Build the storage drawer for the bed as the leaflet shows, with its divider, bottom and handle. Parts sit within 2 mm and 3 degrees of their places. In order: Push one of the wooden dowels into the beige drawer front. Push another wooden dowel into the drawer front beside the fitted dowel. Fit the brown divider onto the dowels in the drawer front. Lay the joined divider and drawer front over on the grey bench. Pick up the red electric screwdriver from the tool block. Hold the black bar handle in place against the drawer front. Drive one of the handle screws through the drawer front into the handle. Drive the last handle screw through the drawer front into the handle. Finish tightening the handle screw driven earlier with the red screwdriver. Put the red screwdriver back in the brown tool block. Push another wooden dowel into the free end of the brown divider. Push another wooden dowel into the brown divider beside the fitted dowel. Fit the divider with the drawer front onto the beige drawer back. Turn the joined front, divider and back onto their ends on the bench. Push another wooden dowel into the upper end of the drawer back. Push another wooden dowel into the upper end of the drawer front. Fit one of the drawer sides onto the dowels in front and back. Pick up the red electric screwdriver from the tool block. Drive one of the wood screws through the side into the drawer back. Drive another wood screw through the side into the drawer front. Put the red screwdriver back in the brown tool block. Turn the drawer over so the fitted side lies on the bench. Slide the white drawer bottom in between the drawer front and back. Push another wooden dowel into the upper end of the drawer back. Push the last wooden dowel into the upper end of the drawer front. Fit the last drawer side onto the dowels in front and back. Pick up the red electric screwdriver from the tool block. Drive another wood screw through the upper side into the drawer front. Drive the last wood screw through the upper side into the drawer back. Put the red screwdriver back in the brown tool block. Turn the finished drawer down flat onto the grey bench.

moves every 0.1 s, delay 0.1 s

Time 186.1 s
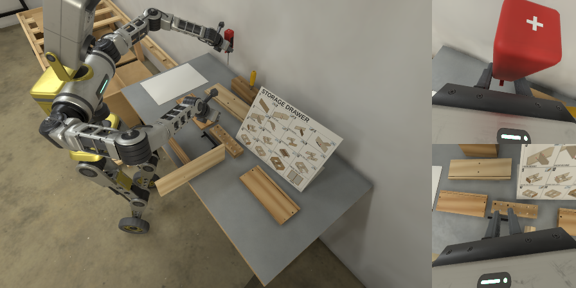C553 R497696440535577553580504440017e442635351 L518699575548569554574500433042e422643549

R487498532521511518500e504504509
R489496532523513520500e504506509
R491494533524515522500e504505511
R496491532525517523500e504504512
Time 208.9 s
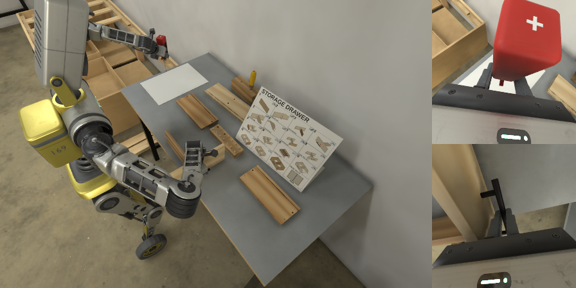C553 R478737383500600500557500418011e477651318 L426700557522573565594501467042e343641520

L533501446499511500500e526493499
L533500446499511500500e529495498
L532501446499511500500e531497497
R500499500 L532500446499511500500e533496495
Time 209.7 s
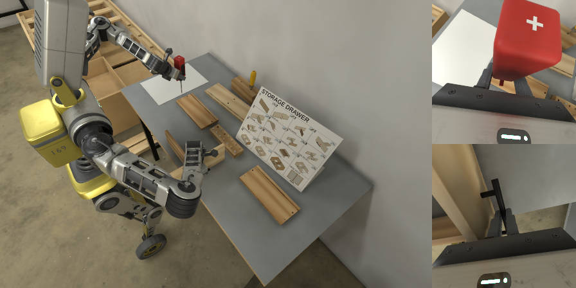C553 R478737383500600500558500418011e477650318 L456702508542575552577500437042e374638515

L532500446500511499500
L532499446500511499500
L532500446501511499500
L533500446501511498500
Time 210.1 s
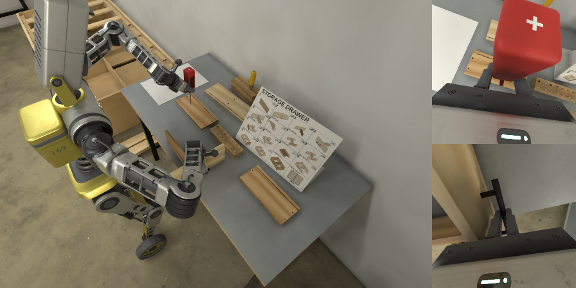C553 R478737383500600500558500418011e477650318 L468702488549574545568500426042e387639509

L533500446501510498500e536502470
L532499446501510498500e534501467
L531500446501511498500
L529502451501510498500
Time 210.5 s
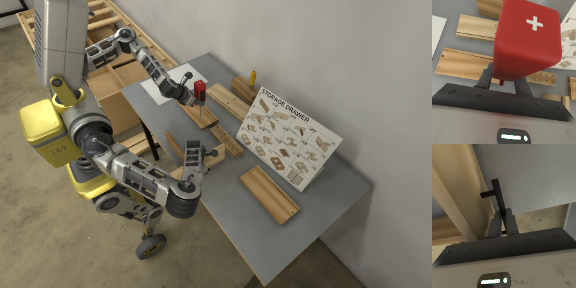C553 R478738383500600500558500418011e477651318 L484703462558572538554500416042e406641492

L525504459501508498500
L517508474501506499500
L510511488
L504510498500501499500
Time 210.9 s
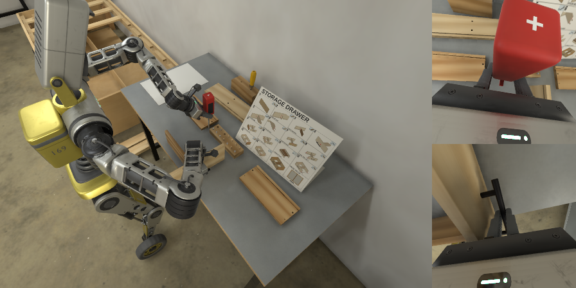C553 R478737383500600500558500418011e477651318 L492706449562571533547501412042e413644483

L501507501
L500504502
hold
hold
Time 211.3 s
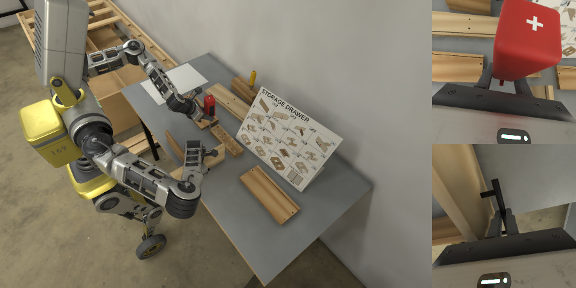C553 R478737383500600500558500418011e477651318 L493708450563571533546500411042e413646483

hold
hold
hold
L499498500
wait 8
L501500502
L502500504
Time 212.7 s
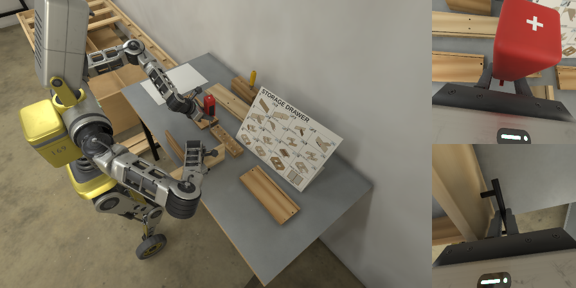C553 R478737383500600500558500418011e477651318 L493708450563571533546500411042e413646483

L505502508
L506503511500500499500
L507503512
L506503510
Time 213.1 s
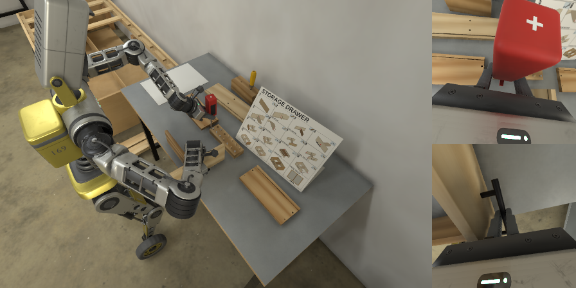C553 R478737383500600500558500418011e477651318 L495709454563570533547500411042e412647484

L504504506
L502504503
L500504501
L499504500
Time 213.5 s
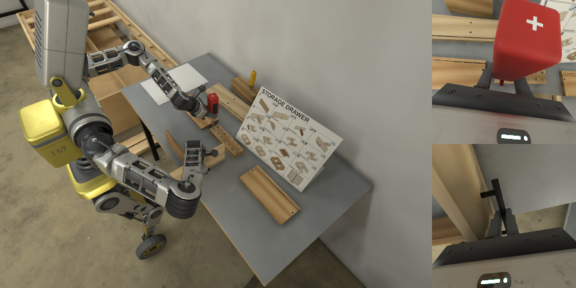C553 R478737383500600500558500418011e477651318 L497711456563570533546500411042e412648484

L499504500
L499504499499500501500
hold
L500504500
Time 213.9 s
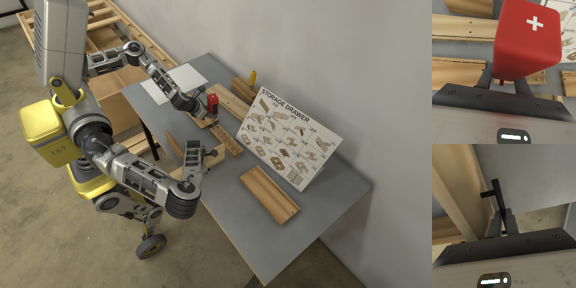C553 R478737383500600500558500418011e477651318 L497712456563570533546499411042e412648484

hold
hold
L499501500
L499497500500500500500
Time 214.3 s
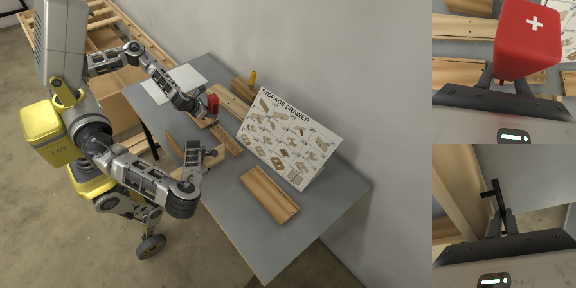C553 R478737383500600500558500418011e477651318 L497712456563570533546499411042e412648484

L500489500
L500479500500501500500
L497473497497503502500
L493472494494506504500
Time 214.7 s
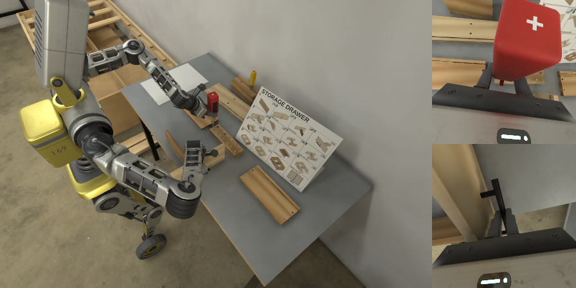C553 R478737383500600500558500418011e477651318 L496706456563571531545499411042e411644486

L489474490488510508500
L484476486483513511500
L481478483480514511500
L480480482478515511500
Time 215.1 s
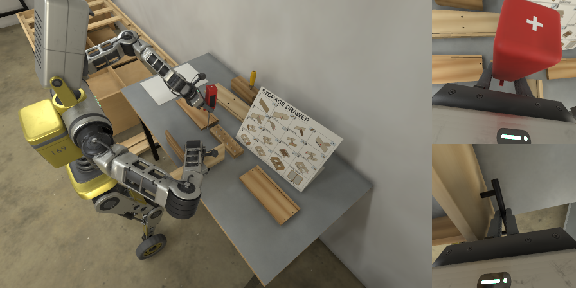C553 R478737383500600500558500418011e477651318 L491696451556582507532486406042e404639494

L479482481476514510500
L479483481474513509500
L478485481473511508500
L478486481473509507500
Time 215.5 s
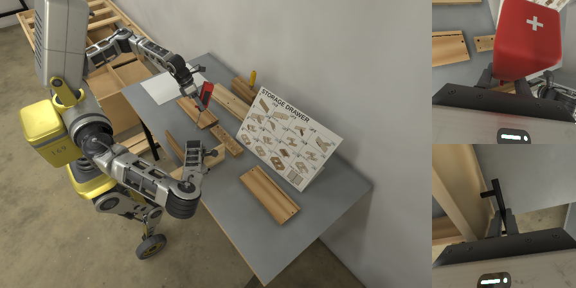C553 R478737383500600500558500418011e477651318 L482688443542585467518456412042e398645502

L478488481472506506500
L478489482471504506500
L478491482471502505500
L478492482471499504500
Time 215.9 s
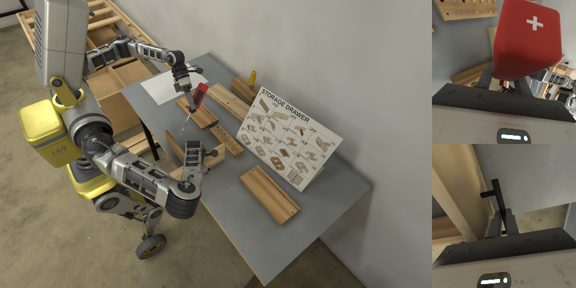C553 R478737383500600500558500418011e477651318 L473684435530566431516425435042e391659506

L478495482472495504500
L478498483472492505500
L478502484474488505500
L479507485476485505500
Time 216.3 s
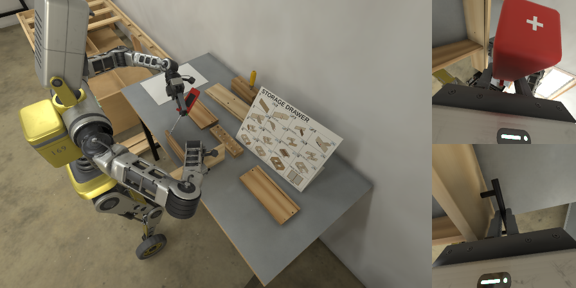C553 R478737383500600500558500418011e477651318 L463682428534535413526407473042e379675509

L480511486479483506500
L481515487481481507500
L484516489486482507500
L486515491490484507500
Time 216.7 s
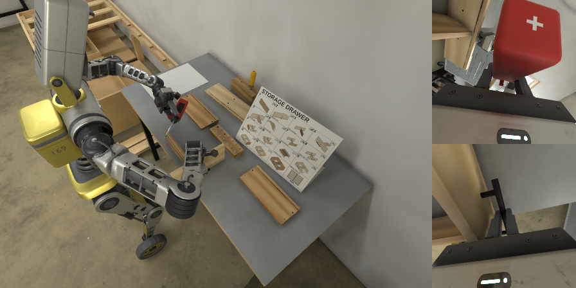C553 R478737383500600500558500418011e477651318 L455688422555513418537408510042e366683510

L488512490493487506500e513457515
L490512494495489505500e524449512
L492514498498489506500e523461505
L490520497498486509500e524477497
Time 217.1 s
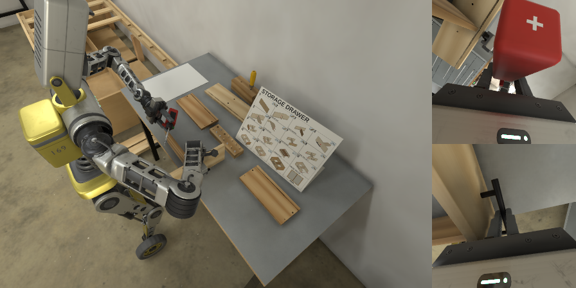C553 R478737383500600500558500418011e477651318 L450694419569511428542413527042e372666514

L486529493499482512500
L482539492502479516500
L479545491505479519500
L479547491507482519500
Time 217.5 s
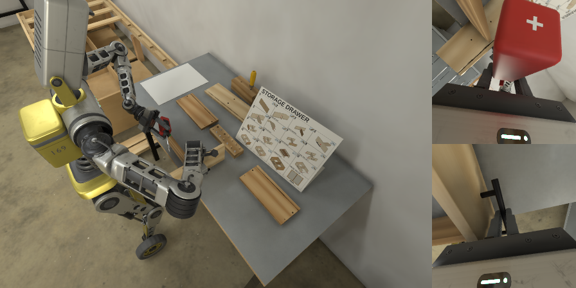C553 R478737383500600500558500418011e477650318 L443707416582526449550422539042e385668508

L483546491507485518500
L492538492506489513500
L502527493504494508500
L508515495502498504500
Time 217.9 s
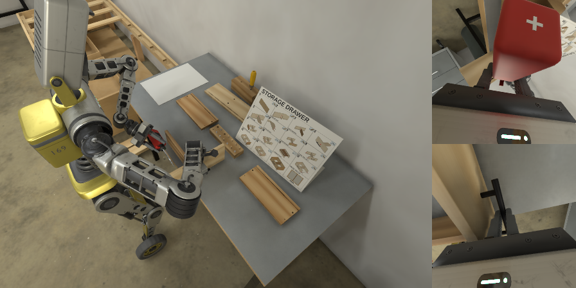C553 R478737383500600500558500418011e477650318 L438725412581548468558431543042e393678498

L508507496
L505503498
hold
hold
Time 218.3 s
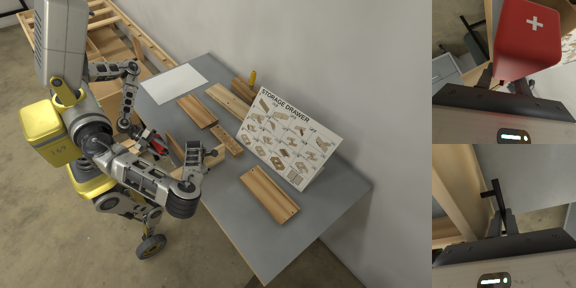C553 R478737383500600500558500418011e477650318 L441729411580551469559432543042e394679496

hold
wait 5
L500502501500499500500
L501507502
L503513503
